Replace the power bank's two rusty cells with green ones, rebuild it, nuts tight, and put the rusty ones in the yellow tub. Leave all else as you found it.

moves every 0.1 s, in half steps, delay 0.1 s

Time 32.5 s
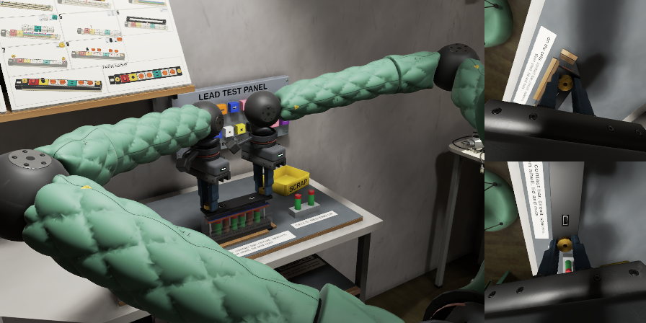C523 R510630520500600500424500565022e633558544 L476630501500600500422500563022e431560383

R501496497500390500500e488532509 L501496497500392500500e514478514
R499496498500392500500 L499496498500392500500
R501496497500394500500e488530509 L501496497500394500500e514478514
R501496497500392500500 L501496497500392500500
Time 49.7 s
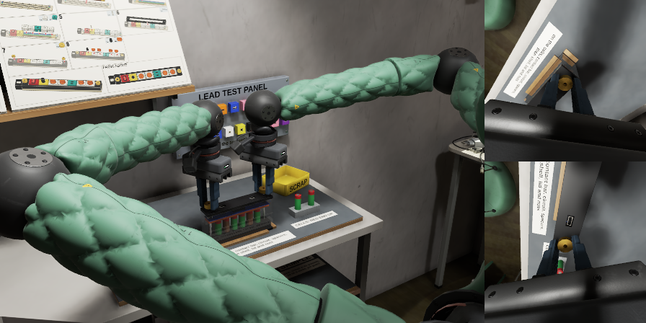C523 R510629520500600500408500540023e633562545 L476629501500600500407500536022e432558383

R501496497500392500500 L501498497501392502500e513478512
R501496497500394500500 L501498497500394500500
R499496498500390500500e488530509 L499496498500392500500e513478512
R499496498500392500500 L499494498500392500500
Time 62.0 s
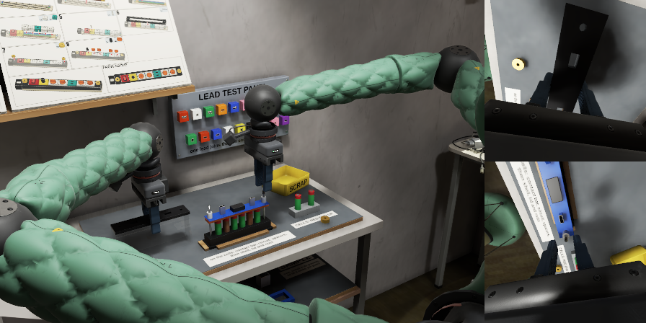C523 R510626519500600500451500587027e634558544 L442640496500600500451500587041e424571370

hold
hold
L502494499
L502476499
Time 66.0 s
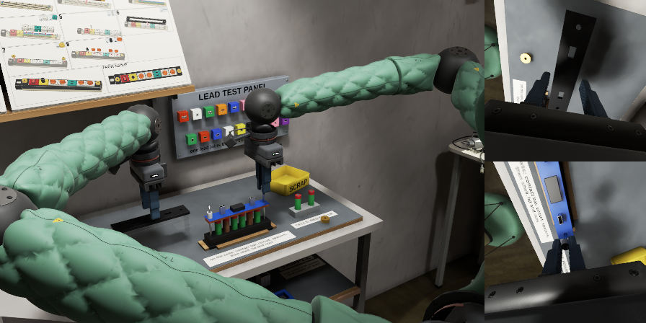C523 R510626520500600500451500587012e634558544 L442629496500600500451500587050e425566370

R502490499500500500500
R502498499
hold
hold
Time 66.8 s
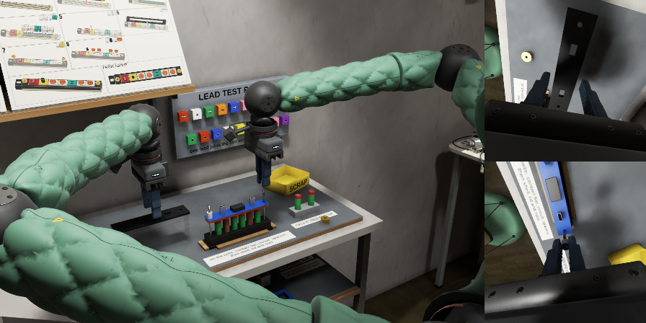C523 R510623520500600500451500587012e634557544 L444629496500600500451500587050e425566370

R521518548 L575488510500500500477e513492538
R528536566 L593488513e517486545
R530546578 L599488513e519488550
R532556578 L595488513e519492549
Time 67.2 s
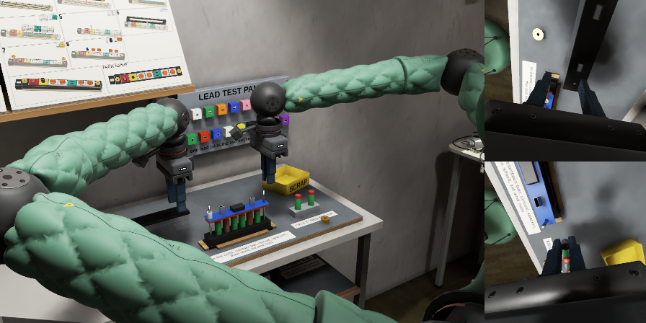C523 R514628532500600500451500587012e639561545 L460626498500600500451500587035e427563375

R528560573 L581490510
R520570552 L558498506
R512576530e491540510 L533504502
R505570513e486532508 L515502499
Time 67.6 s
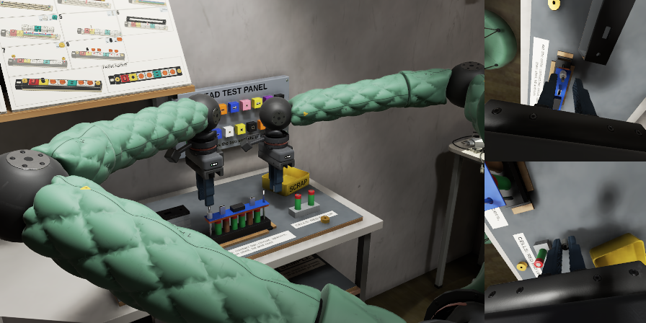C523 R520643546500600500451500587012e645569548 L476626501500600500451500587027e431560382

R501552502
R501534497
R500520496
R499508498
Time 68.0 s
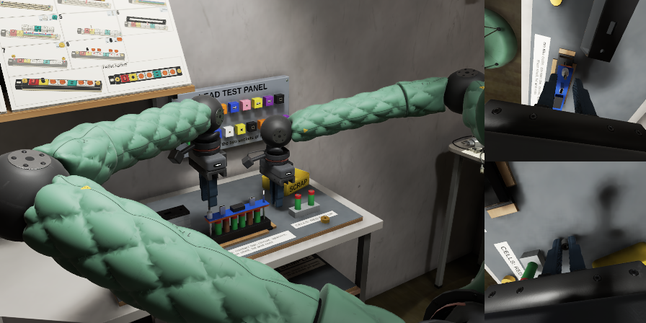C523 R520654547500600500451500587012e645574549 L477626501500600500451500587027e431560383

R499500498500500500510
hold
hold
L501498497
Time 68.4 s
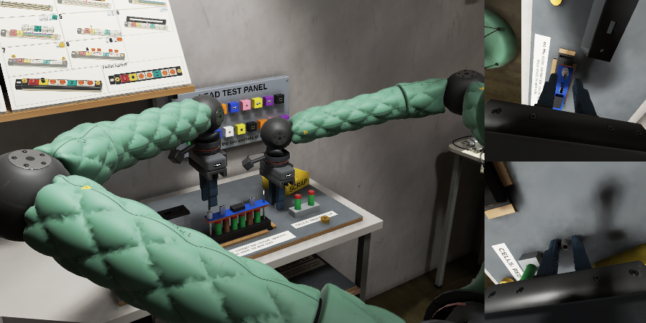C523 R520655547500600500451500587022e645575549 L477626501500600500451500587027e431560383

R501494497
R501480497
R499464496
R499460496
R501466497
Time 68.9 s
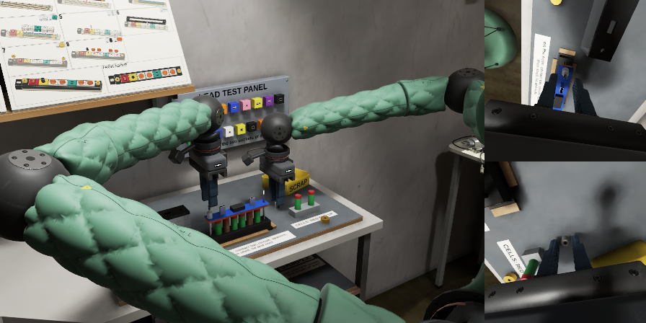C523 R520650547500600500451500587022e645573549 L477626501500600500451500587027e431560383

R501480497
hold
hold
hold
hold
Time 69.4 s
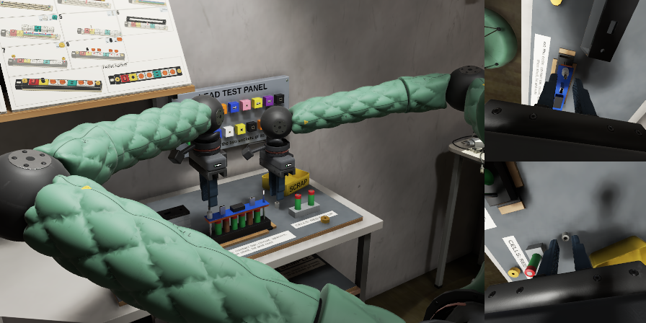C523 R520647547500600500451500587022e645572548 L477626501500600500451500587027e431560383

hold
R499496496 L499496496
hold
L499498496
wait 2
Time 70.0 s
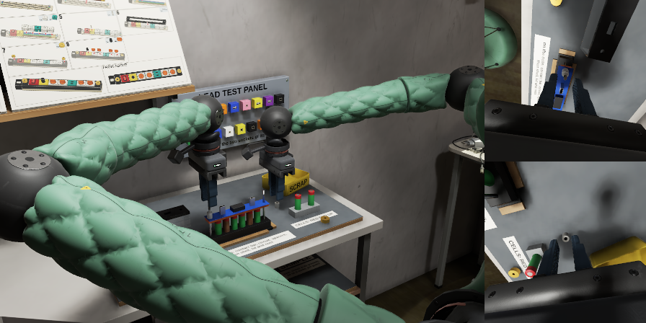C523 R520647547500600500451500587022e645572548 L477626501500600500451500587027e431560383

L499510498
L499524498
R499498498 L499530498
L499528496
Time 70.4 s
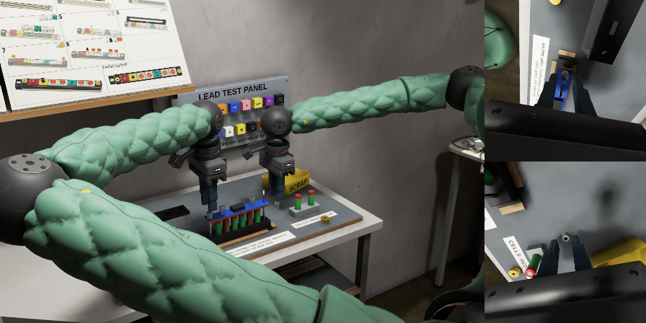C523 R520647547500600500451500587022e645572548 L477630501500600500451500587027e430562383

L500524496e501514513
L501520497e501514515
L501510497
hold
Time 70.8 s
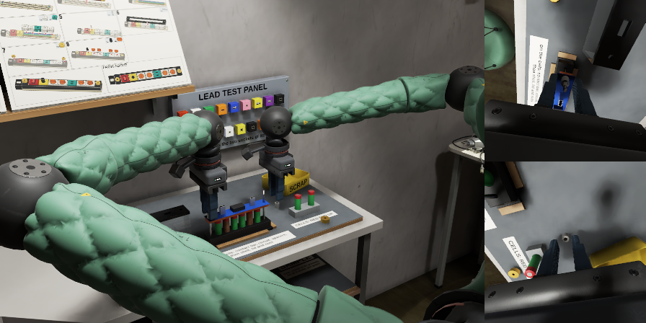C523 R520647547500600500451500587022e645572548 L477635501500600500451500587027e430564384

hold
L499496498500500500483
hold
hold
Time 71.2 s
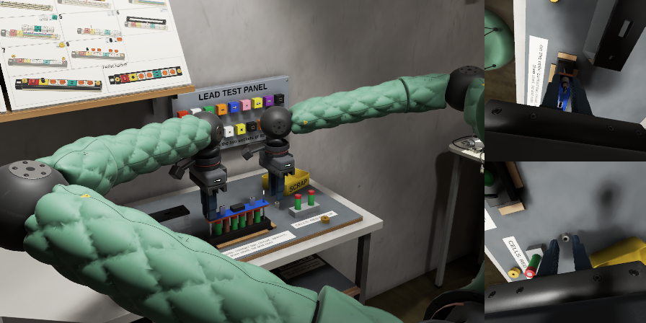C523 R520647547500600500451500587022e645572548 L476635501500600500451500587012e430564384

hold
L501496497
L501486497
L501474497
L499462498
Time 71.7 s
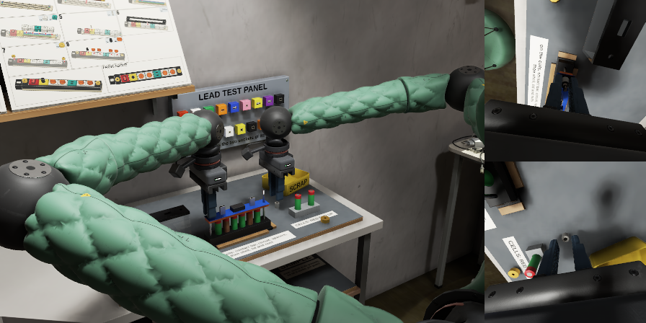C523 R520647547500600500451500587022e645572548 L477633501500600500451500587012e430563383

L499458498
L499460496e507488508
L501464497
L501478497
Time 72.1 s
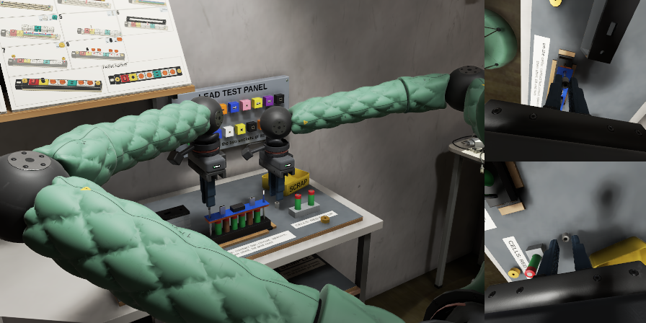C523 R520647547500600500451500587022e645572548 L476626501500600500451500587012e431561383

L501492497
hold
hold
R501474497 L495492491
R500452496e490480495 L487488483
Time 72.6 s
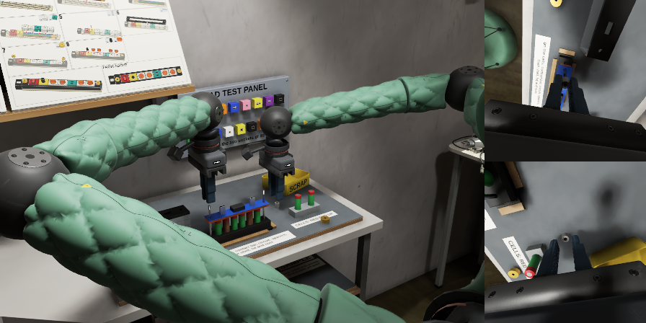C523 R520647547500600500451500587022e645572548 L476625501500600500451500587012e431559383

R494432490 L473502470
R486422480 L459520456
R473434463 L444536444e475530452
R462450446 L440542439e475532445
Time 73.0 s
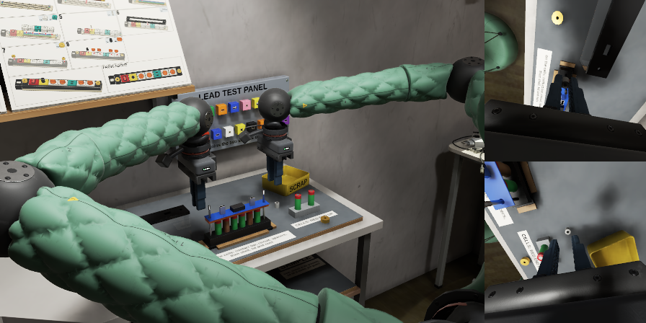C523 R518633544500600500451500587022e645566547 L470627494500600500451500587012e428561376

R452462431 L436544435e475536441
R447470424500500500510 L438542434e478538442
R443472419 L439540436e480534437
R445474418 L440544439e483536444
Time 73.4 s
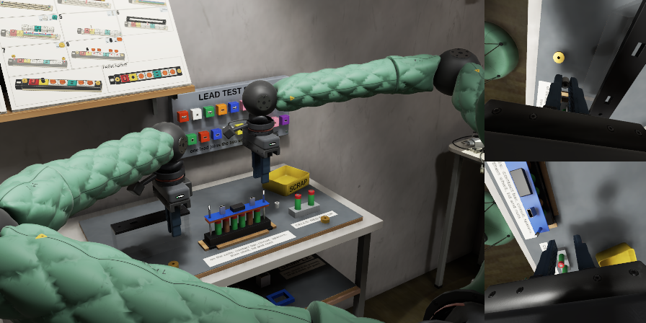C523 R507626530500600500451500587032e635560545 L456637480500600500451500587012e423567361

R447478424 L453548450e486536458
R452486431 L467552464e490536478
R461506444 L484552480e493528492
R474526461 L495544493e495528510
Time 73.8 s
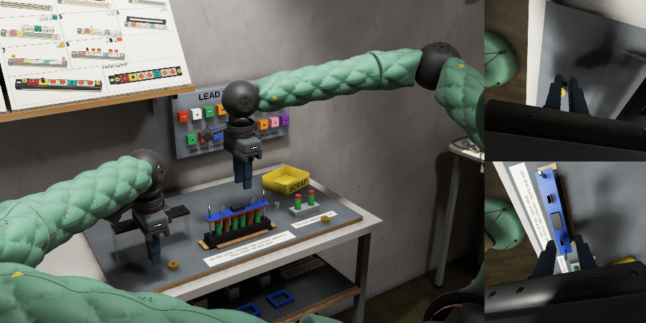C523 R496622514500600500451500587032e621556541 L447648471500600500451500587012e420573349

R488536481 L502530499e498520516
R497532493 L503518501
R502518495 L504506499
L504500499501500502510
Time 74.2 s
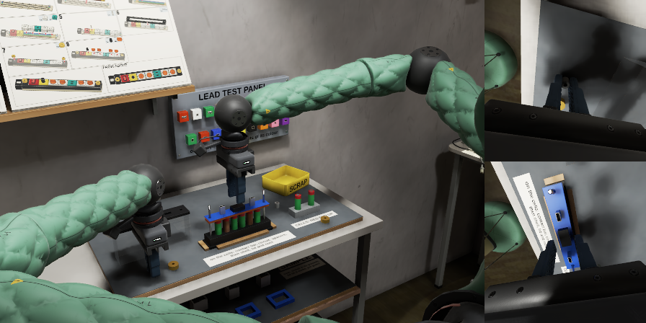C523 R493630510500600500451500587032e615558541 L446654471500600500451500587012e419576349

hold
L502498499
hold
L502494499
L502480499
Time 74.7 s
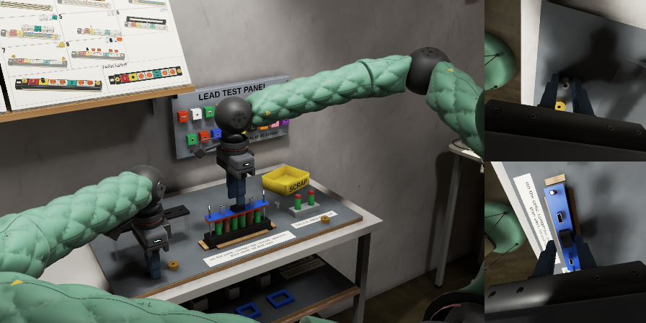C523 R493630510500600500451500587032e615558541 L446655470500600500451500587022e419577348

L502464499
L503460501
L504466500
L504478500
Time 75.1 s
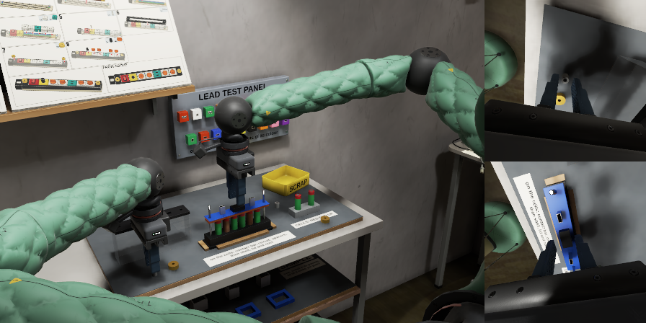C523 R493630510500600500451500587032e615558541 L446649470500600500451500587022e419575348

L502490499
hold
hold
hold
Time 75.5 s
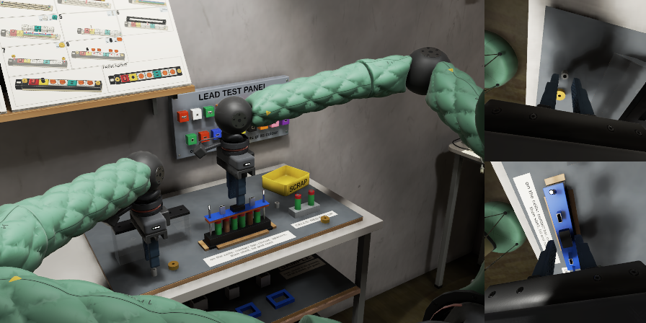C523 R493630510500600500451500587032e615558541 L446647470500600500451500587022e419574348

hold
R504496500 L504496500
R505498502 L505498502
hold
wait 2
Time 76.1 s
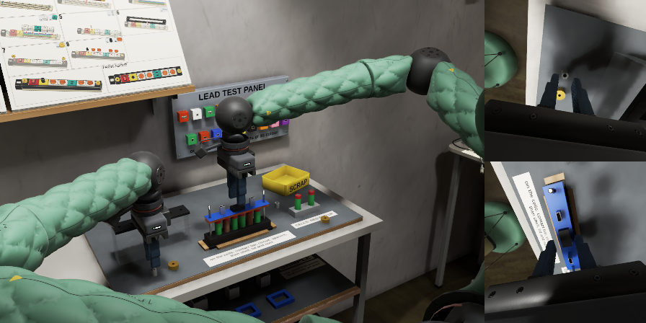C523 R493630510500600500451500587032e615558541 L446647471500600500451500587022e419574348

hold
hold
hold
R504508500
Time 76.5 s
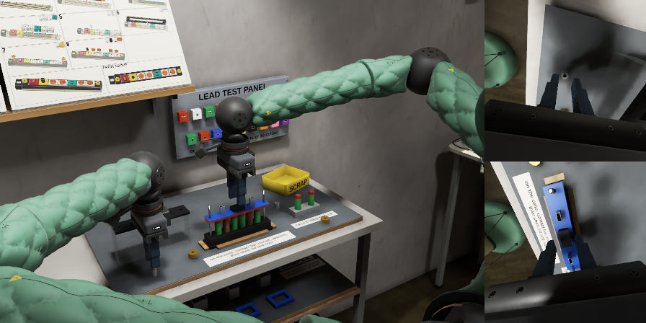C523 R493630510500600500451500587032e615558541 L446647471500600500451500587022e419574348

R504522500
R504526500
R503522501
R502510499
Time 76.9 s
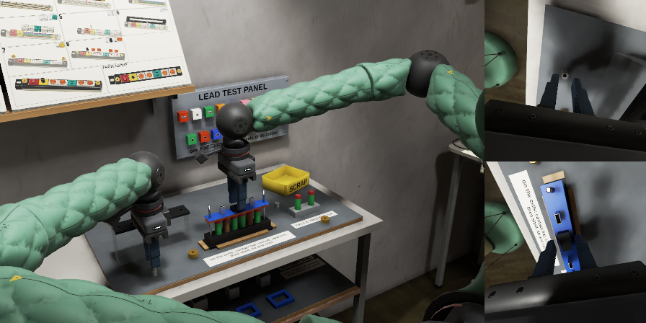C523 R493635510500600500451500587032e615561542 L446647471500600500451500587022e419574348

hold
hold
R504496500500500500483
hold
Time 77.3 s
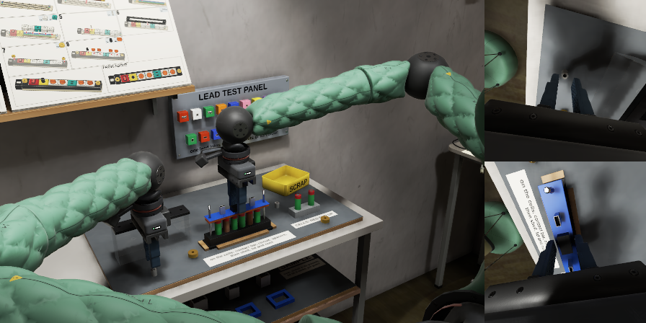C523 R493636510500600500451500587032e615561542 L446647471500600500451500587022e419574348

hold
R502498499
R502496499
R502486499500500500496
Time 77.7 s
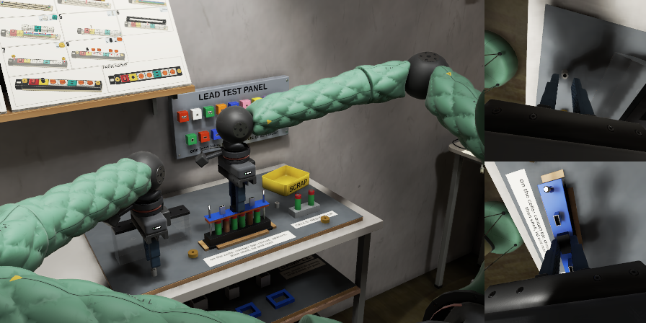C523 R493636510500600500451500587018e615561542 L446647471500600500451500587022e419574348

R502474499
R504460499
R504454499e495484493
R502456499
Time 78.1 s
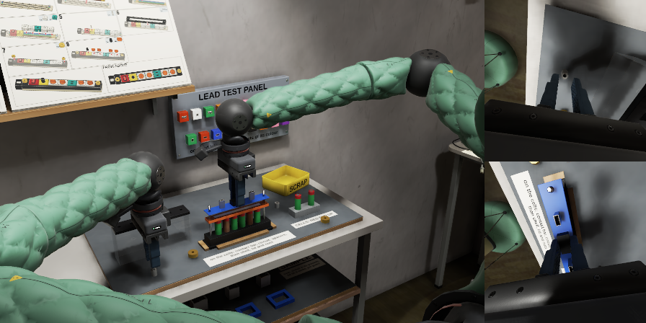C523 R493630510500600500451500587018e615560542 L446647471500600500451500587022e419574348

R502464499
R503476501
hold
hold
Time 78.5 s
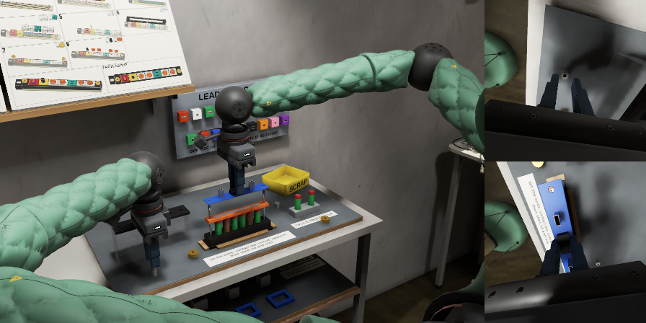C523 R493624510500600500451500587018e616556540 L446647471500600500451500587022e419574348

hold
R500492504 L502476499498506501500
R495486515 L503458501499512503500e505482513
R486496531 L503452503498522505500
R479512545501500502500 L501458504497532508500
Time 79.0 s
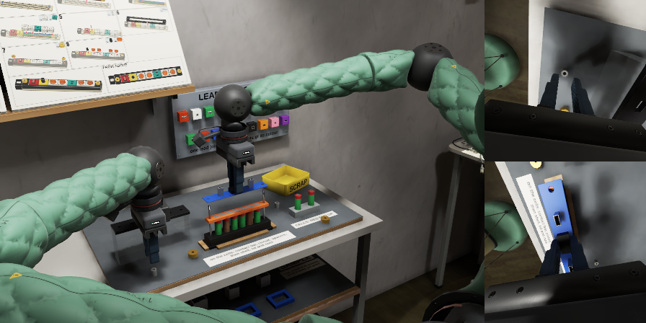C523 R492623512500600500451500587018e616556540 L446643471499600500455500589022e420572348

R470530556 L500464506497536508500
R467544560 L500468506497538510500
R477562545e465542505 L500472506497538510500
R489572526e472540504 L502474506499536509500
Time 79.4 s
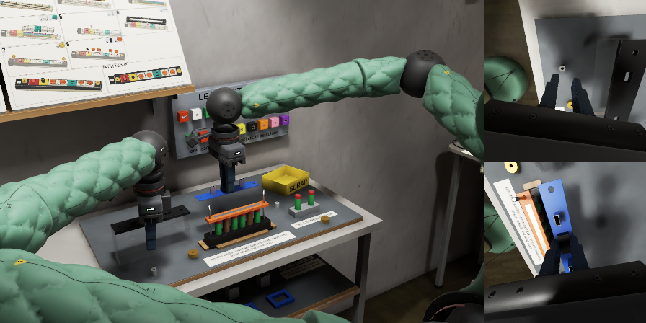C523 R486629523500600500451500587018e611561541 L446636472493600498479500598022e421569350

R497578510 L502474506500536511500
R501576502 L501478504500536511500e503494514
R503564501 L502480506501538513500e503490507
R502544499 L502482506503536514500
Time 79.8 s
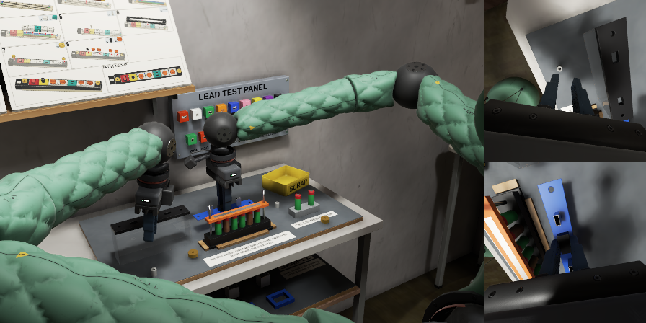C523 R484648526500600500451500587018e608570543 L446631473485599501509500600022e422565351

R504530499 L501482504504536516500
R504516499 L503484501505534518500
R502506499 L504486500507532519500
R502500499500500500510 L507490502508530521500
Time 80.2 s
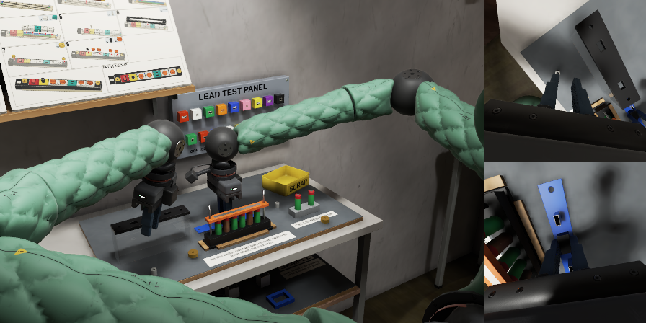C523 R484654526500600500451500587018e608572543 L445628474474596510535500594022e422564348

L504492500511528524500e500496489
L504492500514528525500e499500485
L507492497516526524500
L509498495516522524500
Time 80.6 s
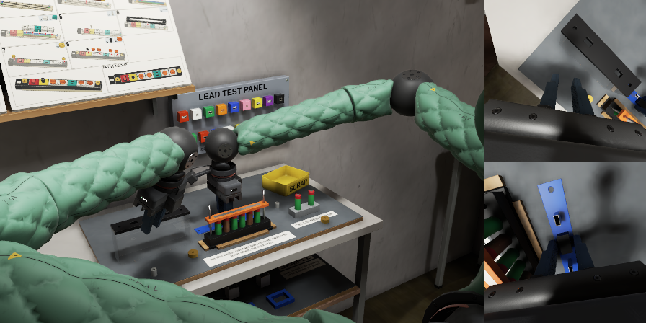C523 R484654526500600500451500587028e608573543 L446627474463590523552500585022e422563344

L509500495519520527500
L509500495521520526519
L510500494523518526500
R502494499 L512500491525518525500
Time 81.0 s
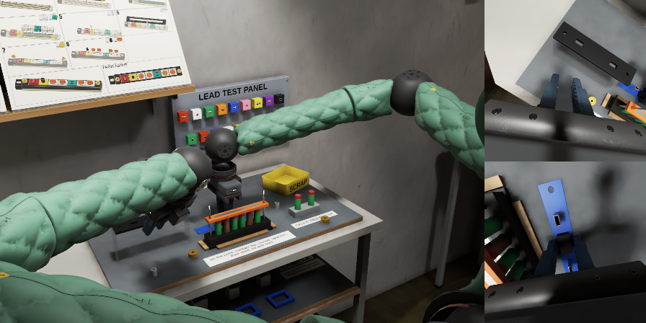C523 R484654526500600500451500587028e608572543 L447627473452578540565500576022e421566338

R502476499 L512500491525516525500
R504454499 L512500491526516524500e494534472
R506432498 L514500492526516524500e494532472
R506418493 L513500491526518524500
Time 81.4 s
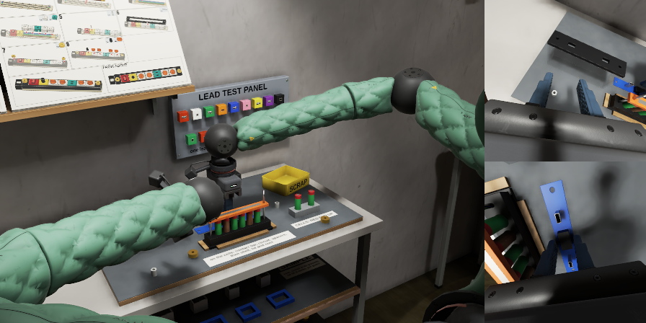C523 R484650526500600500451500587028e608570543 L449628472446559559574500568041e420572330

R514426480 L514500492528518522500
R521444464500500500509 L513500491529516521500
R533468447e509480496 L514498492529516519500
R536480439 L514498492526516518500
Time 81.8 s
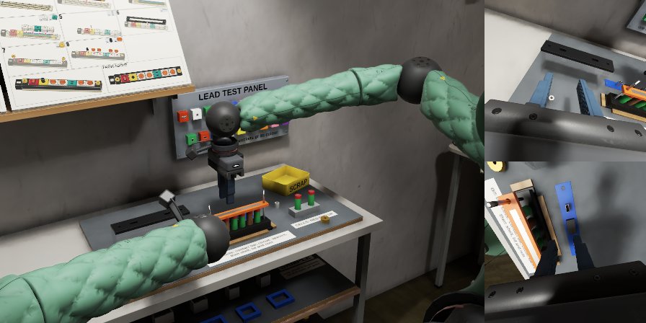C523 R487635522500600500451500587028e611564542 L452628470446536576582500558041e419581322

R534488444 L512498493521512515500
R525494460 L510498494514508509500
R514498480 L506498498508504505500
hold
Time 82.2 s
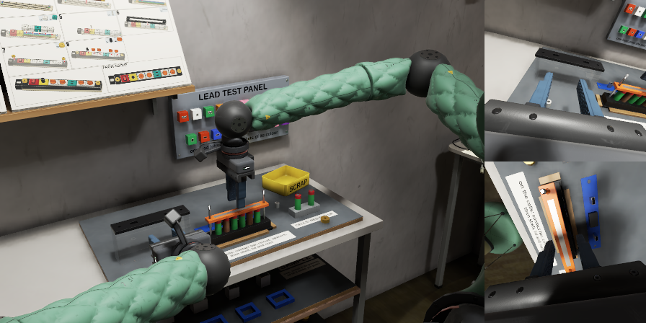C523 R493633511500600501451499587037e615560542 L454629468451519585587500550041e419589316

L503496501
hold
R504496499
hold
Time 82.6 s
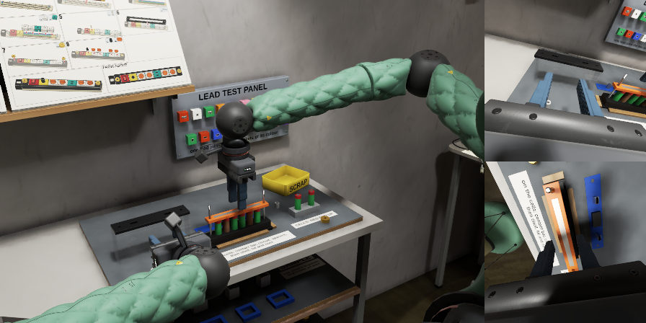C523 R493633510500600500451500587037e615560542 L454629468451517585587500550041e419590316

R502502499
R502514499
R502522499
R504522500
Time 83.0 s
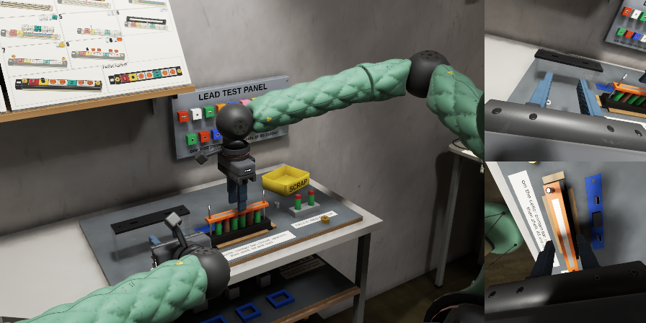C523 R493635510500600500451500587037e615561542 L454629468451517585587500550041e419590316

R504516500
hold
hold
R502498499500500500482
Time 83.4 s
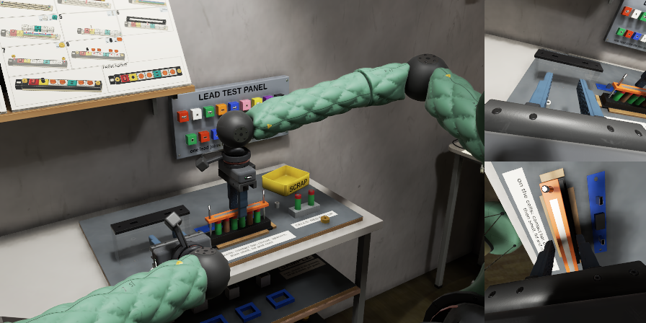C523 R493638510500600500451500587037e614563542 L454629468451517585587500550041e419590316

R502498499
hold
R502498499500500500495
R502494499
R502484499
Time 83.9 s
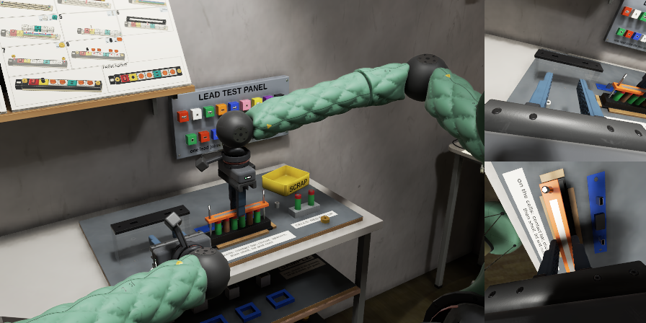C523 R493638510500600500451500587021e614563542 L454629468451517585587500550041e419590316

R504468499
R504454499e495482493
R504448499
R502450499
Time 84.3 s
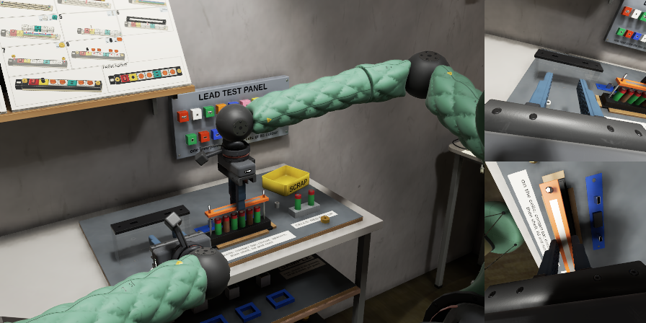C523 R493633510500600500451500587021e615560542 L454629468451517585587500550041e419590316

R503458501
R503474501
hold
hold
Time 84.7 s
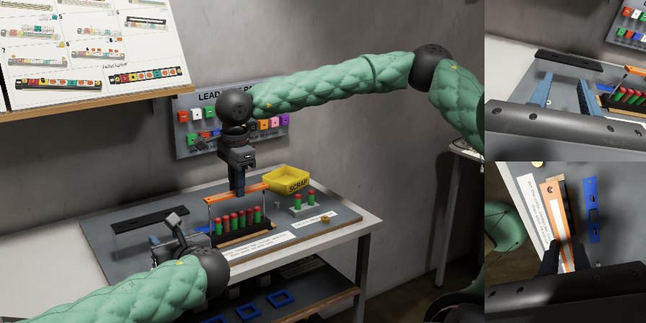C523 R493625510500600500451500587021e616556541 L454629468451517585587500550041e419590316

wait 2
R506488493
R512482482
R521498466
R529526452
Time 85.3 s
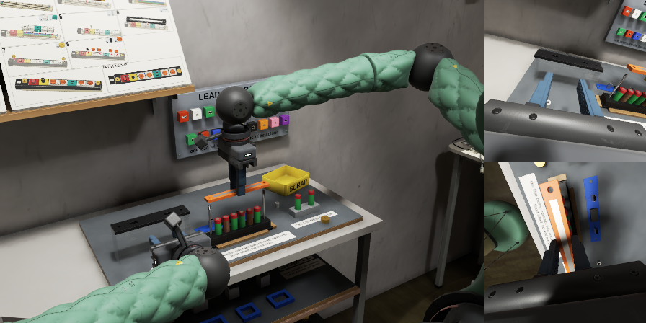C523 R494624509500600500451500587021e616556540 L454629468451517585587500550041e419590316

R532554449e496520506
R532574449e490528508
R522590464e485540510
R511592483e481548512
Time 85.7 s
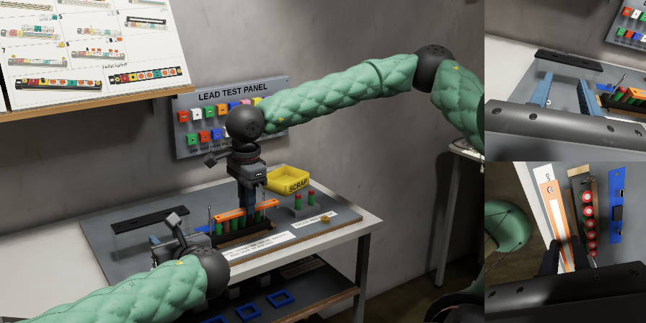C523 R500634498500600501451500587021e617558541 L454629468451517585587500550041e419590316

R507582495e480546510
R504560499
R504540499
R502520499
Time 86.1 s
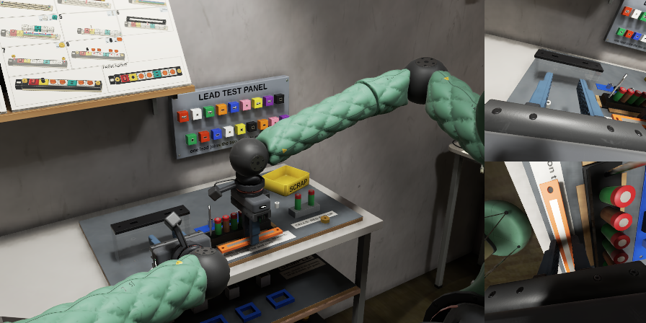C523 R501652496500600500451500587021e614566543 L454629468451517585587500550041e419590316

R502508499
R502500499500500500510
hold
hold
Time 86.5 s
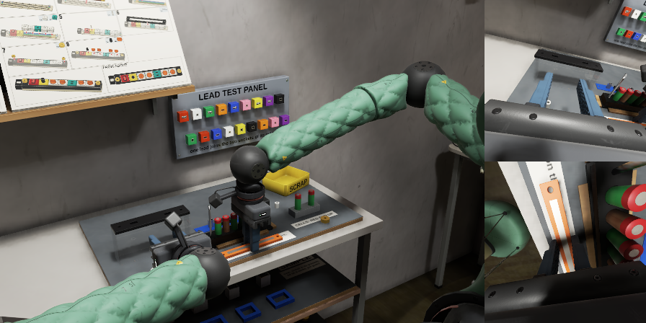C523 R501655496500600500451500587021e614568544 L454629468451517585587500550041e419590316

hold
R502494499 L505498502
R502478499 L521498511
R503456501 L542500525
